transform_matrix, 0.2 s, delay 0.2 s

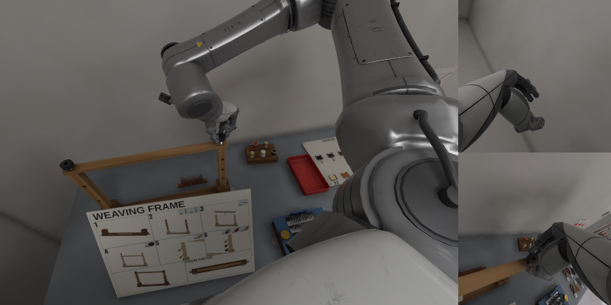R 488 -262 320, 0 1 -100, 41 -91 -1, 21, tips 16 32 134, 26 69 136, 6 70 135, -11 47 60. L 639 270 423, 82 -1 -58, -58 0 -82, 45, tips 14 -20 134, 26 -81 136, 6 -81 135, -11 -43 71. Base. Head -34 49. Camera 120 -43 735, 54 -37 -75, -56 -83 0
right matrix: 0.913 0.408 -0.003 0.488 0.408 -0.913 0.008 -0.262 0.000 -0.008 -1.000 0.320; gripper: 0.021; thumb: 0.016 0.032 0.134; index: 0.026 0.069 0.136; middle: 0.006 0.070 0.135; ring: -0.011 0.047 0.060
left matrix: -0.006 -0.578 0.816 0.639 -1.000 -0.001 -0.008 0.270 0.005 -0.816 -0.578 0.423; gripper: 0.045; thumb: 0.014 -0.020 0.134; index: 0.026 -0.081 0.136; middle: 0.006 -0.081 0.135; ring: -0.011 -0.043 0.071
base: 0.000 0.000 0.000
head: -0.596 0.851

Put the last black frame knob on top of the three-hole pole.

right matrix: 0.913 0.408 -0.003 0.487 0.408 -0.913 0.008 -0.262 0.000 -0.008 -1.000 0.313; gripper: 0.007; thumb: 0.016 0.052 0.127; index: 0.024 0.058 0.132; middle: 0.006 0.060 0.131
left matrix: -0.006 -0.578 0.816 0.639 -1.000 0.000 -0.007 0.270 0.004 -0.816 -0.578 0.423
